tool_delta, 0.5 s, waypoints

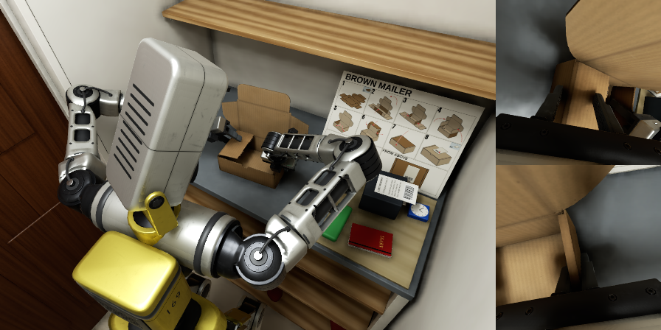R 83 815 741, 19 90 38, 90 0 -45, 10. L -95 754 831, 61 76 21, 77 -51 -38, 51. Base. Camera 838, -4 73 68, 100 5 0

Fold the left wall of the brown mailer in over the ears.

R498500512501504500499 L489493527538499519499 B500500500
